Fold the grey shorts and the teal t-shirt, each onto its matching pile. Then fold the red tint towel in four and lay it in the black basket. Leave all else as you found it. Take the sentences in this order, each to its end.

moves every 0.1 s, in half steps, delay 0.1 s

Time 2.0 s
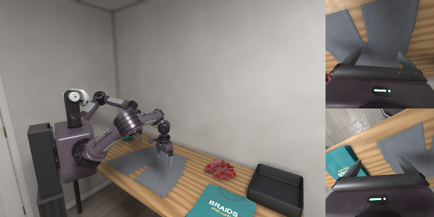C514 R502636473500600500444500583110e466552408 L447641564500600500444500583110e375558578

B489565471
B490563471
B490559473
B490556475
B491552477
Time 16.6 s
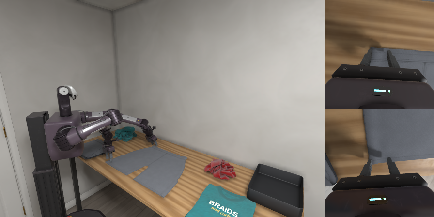C514 R388687563500600499577500436044e421578509 L479686632530588536577500436044e387601606

hold
L495500497
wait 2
R498500499
hold
L496496498
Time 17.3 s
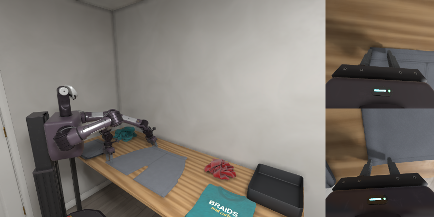C514 R388689563500600500577500436044e421580510 L479688632530588536577500436044e387602606

L497496496
hold
hold
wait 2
R499500497 L496500498
R499502497 L496502498
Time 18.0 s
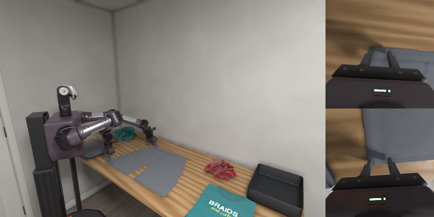C514 R388689563500600500577500436044e421580510 L479688632530588536577500436044e387602606

hold
hold
R498500499 L495500497
R498502499
hold
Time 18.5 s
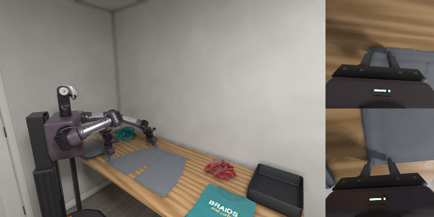C514 R388689563500600500577500436044e421580510 L479689632530588536577500436044e388603605

R499500497
R499500497 L496500498
hold
R498502499
L496500500
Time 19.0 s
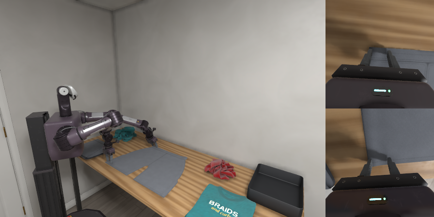C514 R388690563500600500577500436044e421580510 L480689632530588536577500436044e388603605

hold
R499500497 L495500497
L495500497
R499502497
L496500500
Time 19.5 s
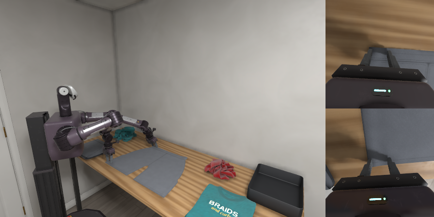C514 R388690563500600500577500436044e421581510 L480690632530588536577500436044e388603605

hold
L495500497
hold
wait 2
R498500499
R498502499 L496500498
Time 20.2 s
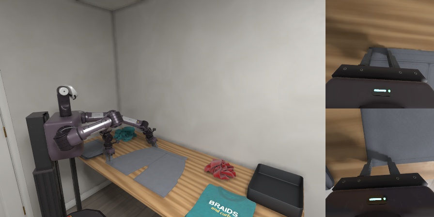C514 R388691563500600500577500436044e421581510 L479690632530588536577500436044e388604605

L496502498
R499500497 L495502497
R499500497 L495500497
R499502497
L495500497
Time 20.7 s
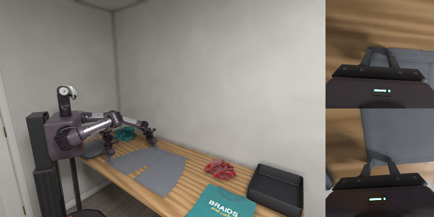C514 R388691563500600500577500436044e421581510 L479691632530588536577500436044e388604605

R498500499
R499500497500500500496 L496500498500500500496
R500502496 L497500496
R502500496500500500490 L498502495500500500490
R503500495 L501502494
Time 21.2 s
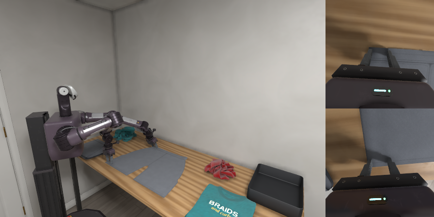C514 R388692563500600500577500436040e421582510 L480691632530588536577500436044e388605604

R503500495500500500496 L501500494500500500490
R503502495 L499502493500500500493
R503500495500500500494 L498502495500500500490
R503500495 L498502495
R503502495501500498495 L498504495500500500496
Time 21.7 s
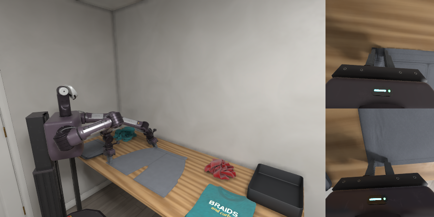C514 R389692562500600499577500436025e422582509 L481691631530588537577500437025e389606601

R503502495 L499504493
R504502496500500500495 L498504495500500500495
R504502496 L498504495
R504504496500500500495 L498502495500502500494
R504504496 L499504493
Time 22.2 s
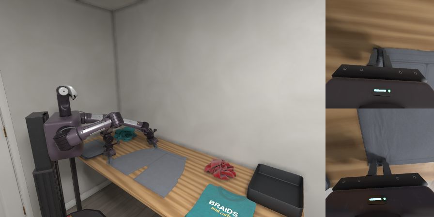C514 R390692561500600500577500436015e422582508 L482691630530588537577500437016e389608598

R504502493500500500496 L498504495500500500497
R504502493 L499502493
R503504495 L499502493
R504504496 L498502495
R503502495
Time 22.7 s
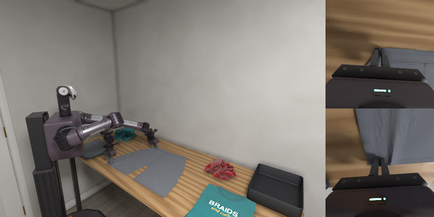C514 R391692560500600500577500436008e423581507 L483691629530588537577500436008e390611594

hold
L495502497
hold
hold
hold
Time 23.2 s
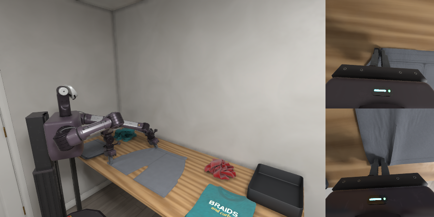C514 R392692560500600500577500436008e423581507 L483691629530588537577500436008e390612592

R502496496 L496496496
R504488493 L496490494
R504476491 L499478493501500498500e502492501
R504470491 L497470492502500496500e502488510
R504466491500500500495 L497466492502500496500
R504466493 L494468495
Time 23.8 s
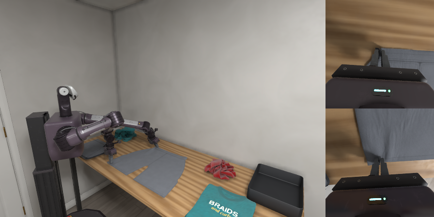C514 R393688558500600500577500436005e423578504 L485688628531588537577500436008e390609594

R504472493 L495476493501500498500
R503482495 L493484496e500504504
L493492496e502508496
Le502508492
hold
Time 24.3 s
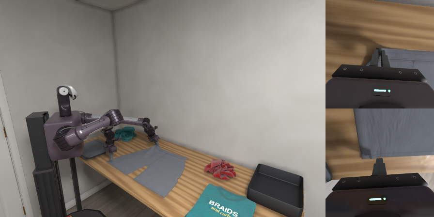C514 R394682557500600500577500436000e423575500 L485682627532587538577499437008e390607597

hold
hold
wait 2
L492496498
hold
hold
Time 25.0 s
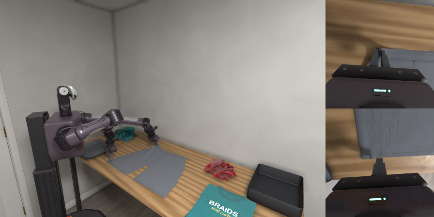C514 R394682557500600500577500436000e423575500 L485683627532587538577499436008e390607597

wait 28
R498500504500500500511
R495502511500500500534
R493502519
R493504523500500500540
R492506521501500498540
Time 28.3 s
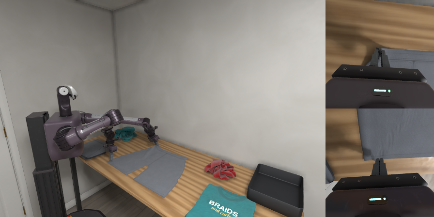C514 R394683560500600500577500436007e423575503 L485682627532587538577499436008e390607597

R496506518501500498540
R497510510500500500533
R500516504
R499524502
R500528500
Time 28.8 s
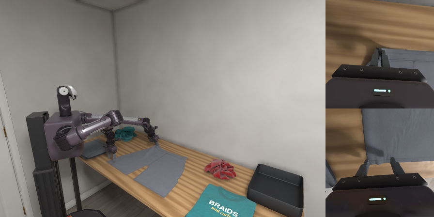C514 R393686564500600500577500436062e422578507 L485682627532587538577499436008e390607597

R500524500
R498516499
R498508499
hold
hold
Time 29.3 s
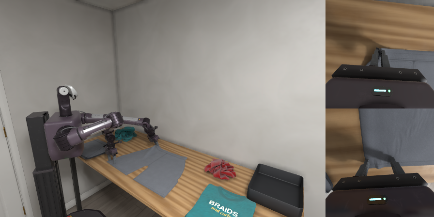C514 R393692564500600500577500436062e422582509 L485683627532587538577499436008e390607597

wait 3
R499502497
hold
R498502499
hold
R498502499
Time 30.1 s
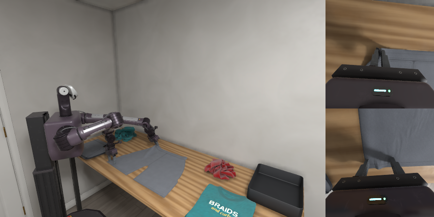C514 R393692564500600500577500436062e422582509 L485683627532587538577499436008e390607597

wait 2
R499502497
hold
R498502499
R498502499500500500494
R499502497
R499504497500500500490
R500504496
R502502496500500500490
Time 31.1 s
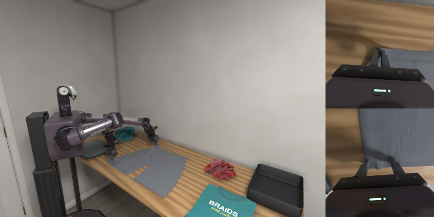C514 R393693564500600500577500436062e422582509 L485682627532587538577499436008e390607597

R500504496500500500493
R500504496500500500490
R500502496500500500494
R500504496500500500490
R500504496
